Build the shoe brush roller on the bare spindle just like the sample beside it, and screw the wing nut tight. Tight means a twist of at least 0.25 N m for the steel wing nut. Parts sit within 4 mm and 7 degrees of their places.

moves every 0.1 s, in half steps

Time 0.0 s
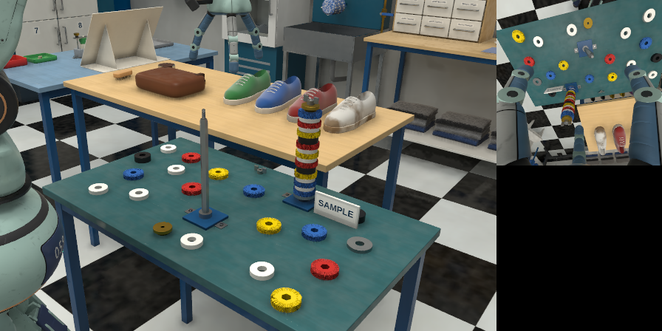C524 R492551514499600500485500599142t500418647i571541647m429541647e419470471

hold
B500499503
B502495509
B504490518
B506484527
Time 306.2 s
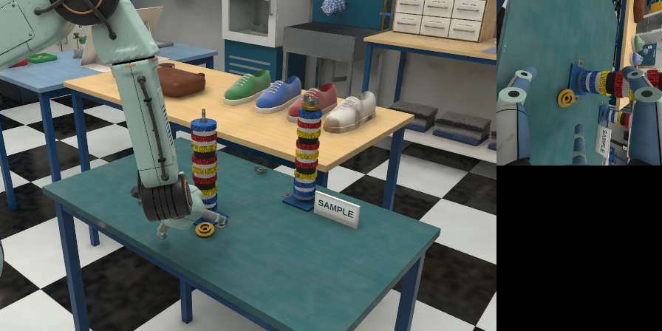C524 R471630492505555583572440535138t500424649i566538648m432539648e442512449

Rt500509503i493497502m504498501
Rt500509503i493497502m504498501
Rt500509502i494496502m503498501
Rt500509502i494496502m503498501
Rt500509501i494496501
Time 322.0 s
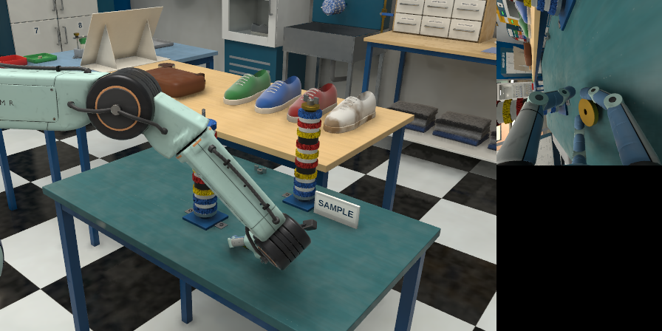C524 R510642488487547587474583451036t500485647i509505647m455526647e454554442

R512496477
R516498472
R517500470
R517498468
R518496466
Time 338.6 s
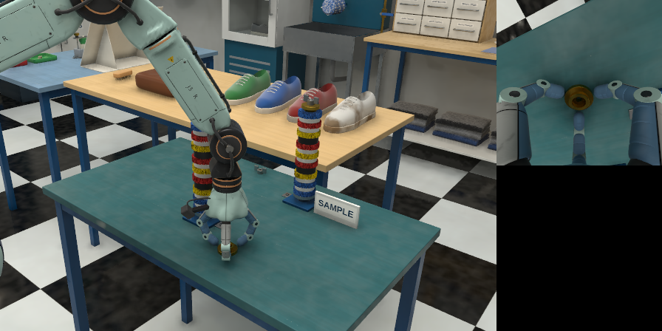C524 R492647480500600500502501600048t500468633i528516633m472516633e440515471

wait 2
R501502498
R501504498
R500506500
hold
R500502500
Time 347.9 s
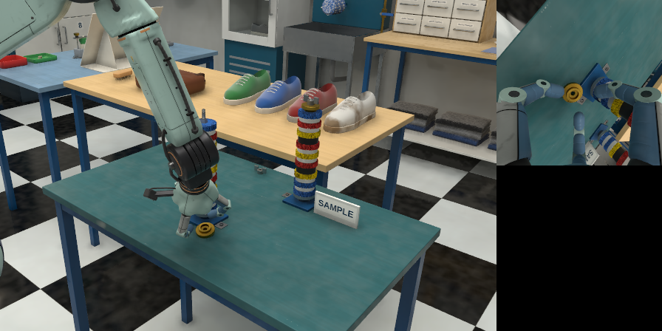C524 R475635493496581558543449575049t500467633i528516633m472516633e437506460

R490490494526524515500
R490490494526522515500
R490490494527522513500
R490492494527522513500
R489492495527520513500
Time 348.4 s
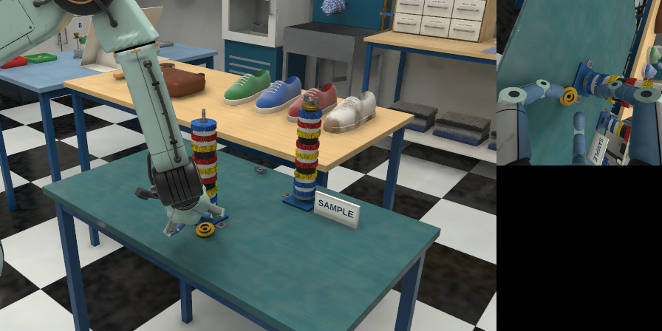C524 R472632492501565576564441550049t500467633i528516633m472516633e440509453

R492492494523518512500
R493494495518514509500
R494498498511508505500
R497498501506504502500
R498498499504504502500
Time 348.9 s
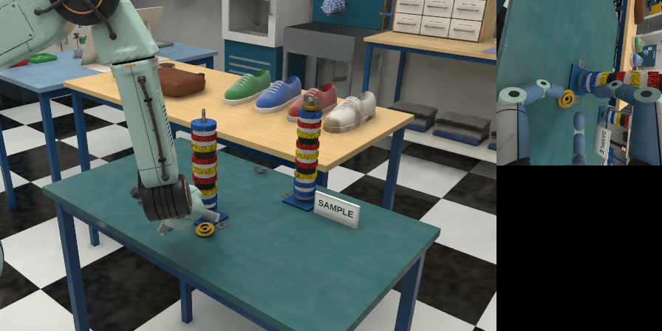C524 R471630492505556583571440536049t500467633i528516633m472516633e442512449

R498500499
hold
hold
Rt500498502i502501502m498501502
Rt500488509i511506509m489507510
Rt500471514i526515514m473516515
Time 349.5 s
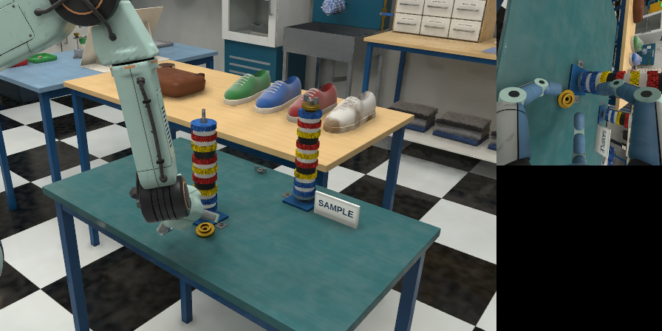C524 R471630492505555583572440535066t500459640i535520640m465520640e443512448

Rt500462511i534520511m466520511
Rt500466503i530517503m471517503
Rt500479499i518510499m483510499
Rt500491498
hold
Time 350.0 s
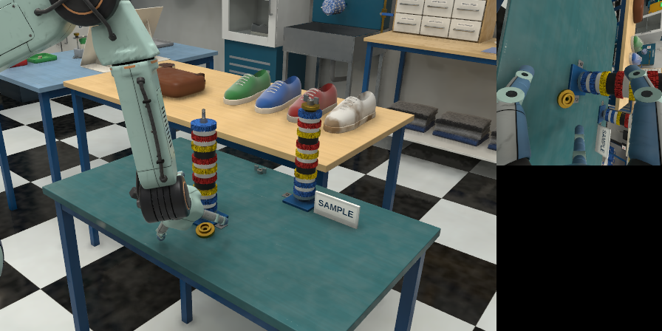C524 R471630492505555583572440535142t500418647i571541647m429541647e443512448

hold
Rt500505500i497498500m502499500
Rt500523506i483491505m506497501
Rt500524506i483491505m506497501
Rt500524505i483491504m507496502
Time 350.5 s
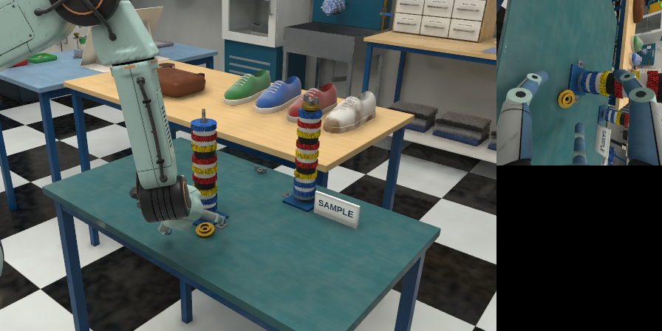C524 R471630492505555583572440535117t500441652i556533651m435538648e443512448

Rt500525502i486492502m507496501
Rt500525500i490494500
Rt500524498i492495500m505497500
Rt500518497i494496499m505497500
Rt500514496i494496499m505497500
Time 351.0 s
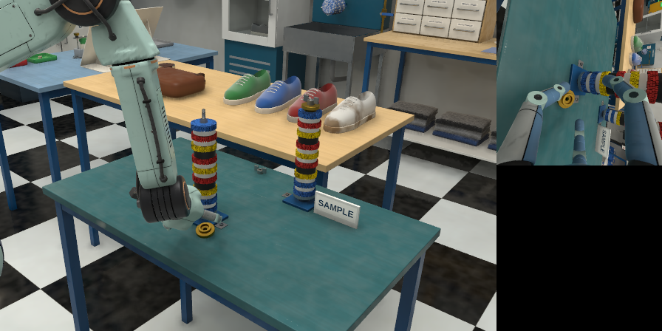C524 R471630492505555583572440535075t500476651i542524651m444533649e443512448

Rt500510495i495497498m505497499
Rt500506496i495497498m505497499
Ri495497498m505497499
Ri495497498m505497499
Ri495497498m505497499
Ri497498498m503498499
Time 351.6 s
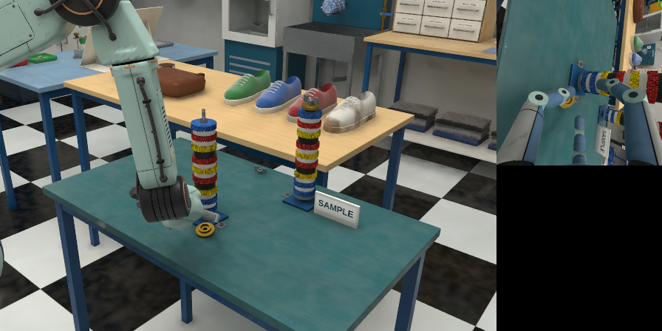C524 R471630492505555583572440535055t500484647i532518648m454527647e443512448

hold
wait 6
R504510506500502500500
R506522511501506498500
R508532516501510498500
R510534517499512497500
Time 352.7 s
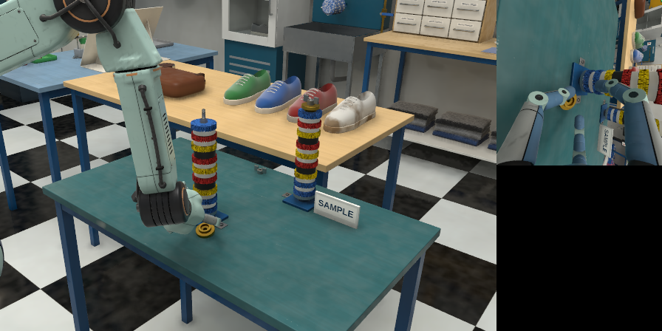C524 R472633493508555583572439533053t500484647i531518647m455526647e444516450

R508528512499508497500
R503516508501506498500
R500508504501504498500
R501504503
R502502501
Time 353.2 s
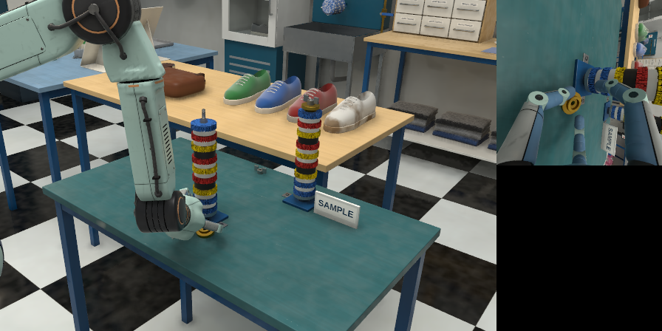C524 R474639496514554583573438528053t500484647i531518647m455526647e446519452

hold
hold
R500504504501504498500
R501510509501506498500
R503514510501506498500
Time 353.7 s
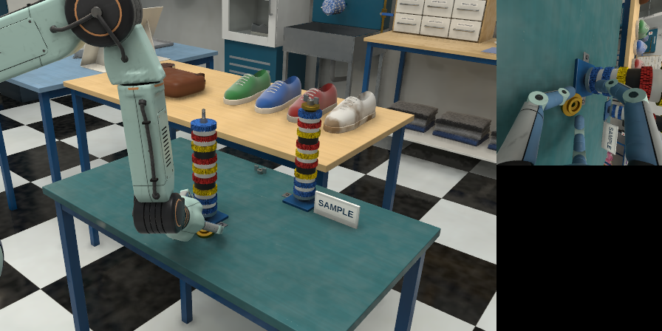C524 R474640497517554582573437526053t500484647i531518647m455526647e446520453

R503514508501506498500
R502512505
R498508504
R499506502
R500504500
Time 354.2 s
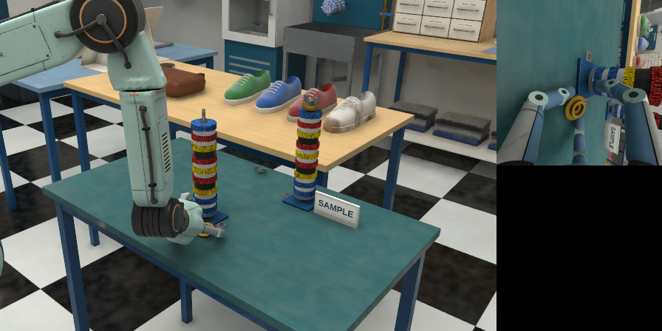C524 R474643498519554582573437524053t500484647i531518647m455526647e447523454

hold
hold
Rm508495500
Rm513492500
Rm512493500
Rm511493499
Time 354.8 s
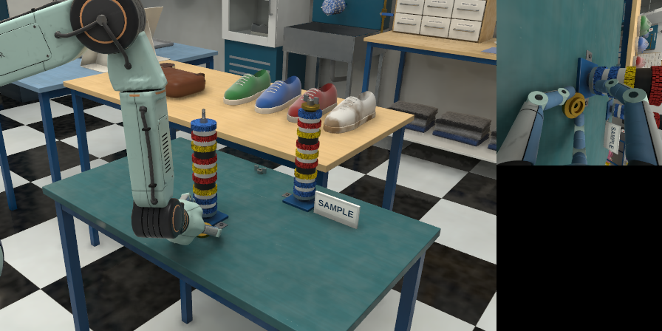C524 R474643498519554582573437524048t500484647i531518647m463522647e447523454

Rt500501500m514492498
Rt500502500m515491497
Rt500503500m514490497
Rt500505499m513488496
Rt500506498m512486496
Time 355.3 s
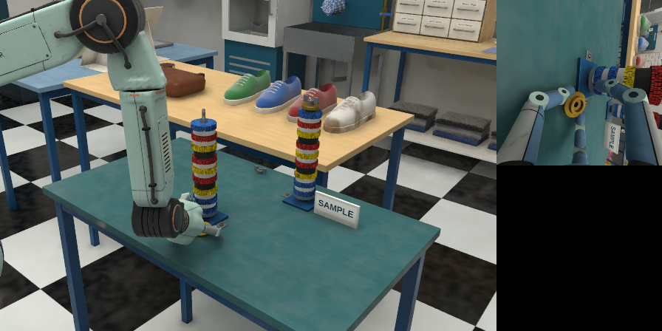C524 R474643498519554582573437524046t500483648i531518647m466522647e447523454

Rt500507497m511485496
hold
hold
Rt500501498i493496502m506498498
Rt500502497m509496497
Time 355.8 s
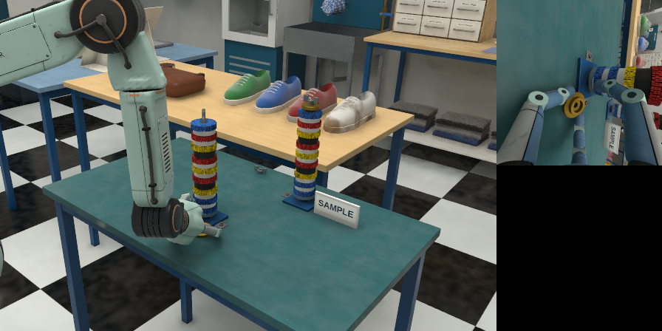C524 R474643498519554582573437524046t500484647i530517647m463521647e447523454

Rt500503497i493496502m512495497
Rt500504498i492496501m514492496
Rt500505499i491495500m514490496
Rt500507500i490494498m512487496
Rt500508501i489494498m510485497
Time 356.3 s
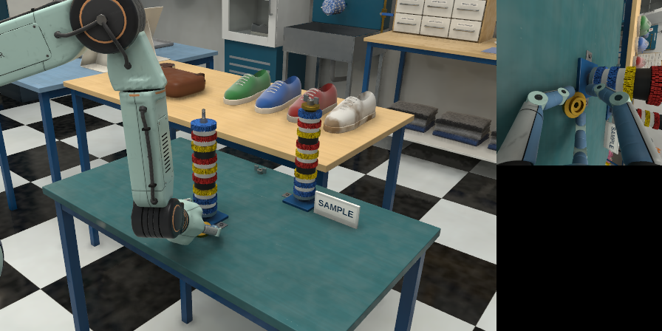C524 R474643498519554582574437524036t500483647i517510649m466523646e447523454

hold
hold
hold
hold
R501494498
R500488496
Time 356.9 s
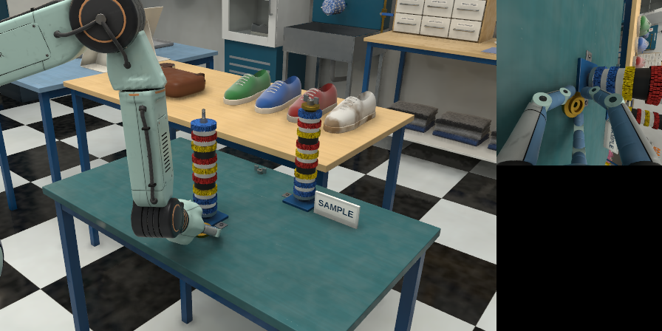C524 R474642498519554582574437524030t500484650i510506647m463520647e447523454

R498482495
R499480493
R500482494
R500488496
R499494497
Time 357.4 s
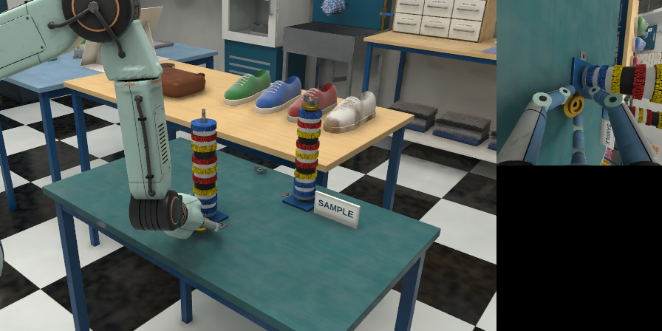C524 R474638496519554582573437524031t500484650i510506647m463519647e445519453

R499496497
hold
R500498500
hold
hold
R505498498500504504500
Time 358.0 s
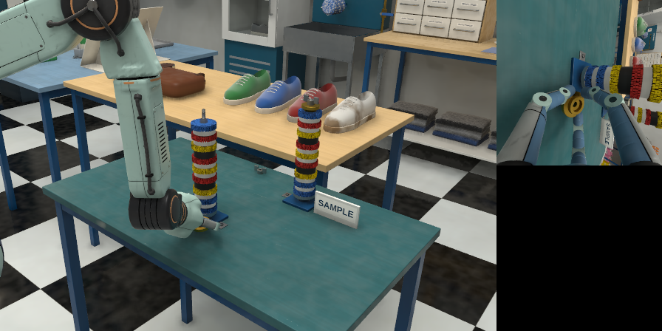C524 R474637496519554582574437524031t500484650i510506647m463519647e445518452

R513494495501506509500
R524488488501510518500
R534484486502514527500
R539480484502516531500
R542480483502518531500
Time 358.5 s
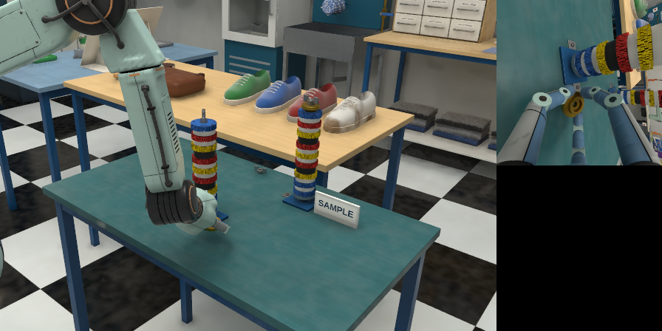C524 R482633493517556581588455514031t500484650i510506647m463519647e444516450

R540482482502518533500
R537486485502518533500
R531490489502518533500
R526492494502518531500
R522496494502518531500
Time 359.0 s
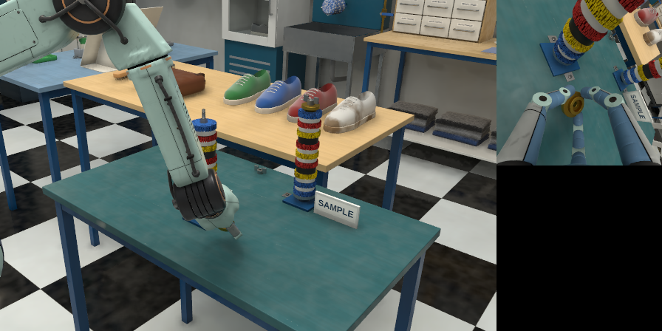C524 R490631490512559580598481499031t500484650i510506647m463519647e444515448

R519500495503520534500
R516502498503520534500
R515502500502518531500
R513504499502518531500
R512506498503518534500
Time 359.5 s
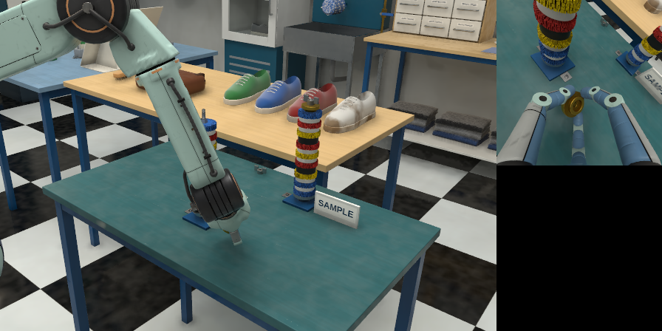C524 R494631489507560580597515480031t500484650i510506647m463519647e446518448

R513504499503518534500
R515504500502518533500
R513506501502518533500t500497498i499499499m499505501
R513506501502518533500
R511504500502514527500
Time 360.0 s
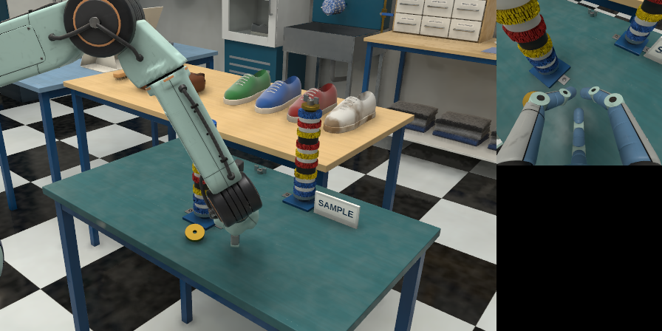C524 R497633489501560580585542467023t500486647i509505647m470516646e448523447

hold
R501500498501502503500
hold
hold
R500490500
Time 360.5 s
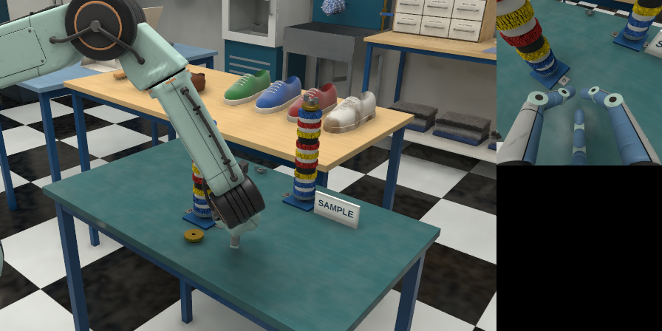C524 R498633489500559581581547465026t500484647i509505647m468519647e448524447

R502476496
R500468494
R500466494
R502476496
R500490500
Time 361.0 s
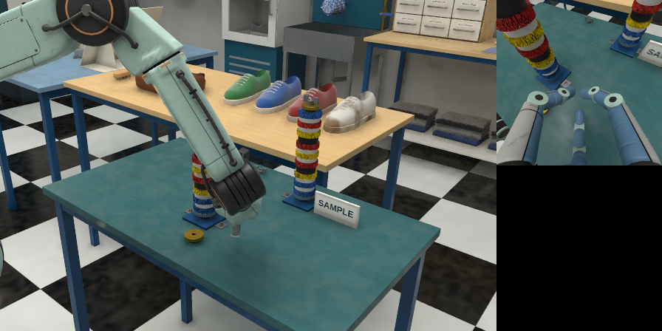C524 R498626488500559580581547465026t500484647i509505647m468519647e446519446

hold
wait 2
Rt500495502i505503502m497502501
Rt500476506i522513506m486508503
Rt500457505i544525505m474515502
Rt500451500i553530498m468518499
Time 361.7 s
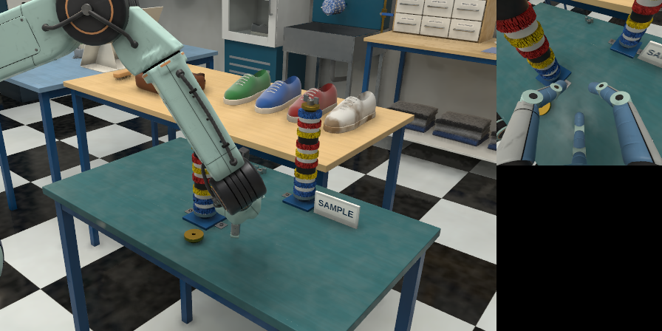C524 R498625488500559581581547465069t500460653i530517653m454527650e446519447

Rt500460495i541524494m475514497
Rt500476495
Rt500487496
hold
Rt500500499i499499499m501499499
